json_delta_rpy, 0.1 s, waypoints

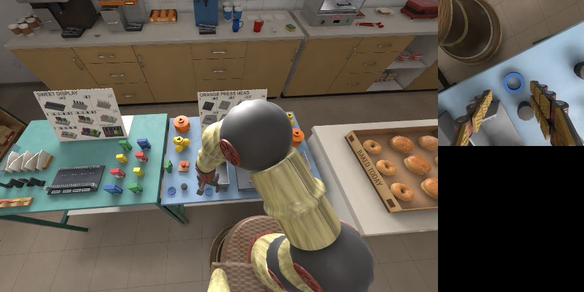R 331 262 63, 1 -1 -100, 28 96 -1, 66. Base. Camera 44 200 930, 54 3 -84, 6 -100 0

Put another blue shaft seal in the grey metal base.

{"arm": {"position": {"x": -4.0, "y": 6.1, "z": -11.5}, "rotation": {"roll": 1.0, "pitch": 0.2, "yaw": 1.4}}}
